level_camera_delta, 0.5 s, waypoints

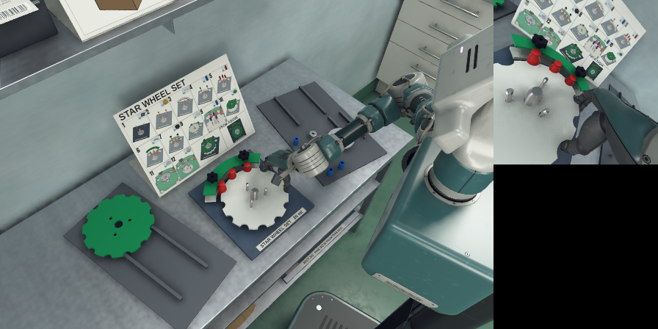R 101 983 673, 1 100 1, -60 0 80, 70, tips 15 3 124, 23 91 125, 6 86 125, -10 42 57, -22 41 52. Base. Camera 1812, 0 80 59, 100 -1 0

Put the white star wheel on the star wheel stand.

R500524499500500500484t502510500i500492501m500499500r500500501l500500500 B500500500
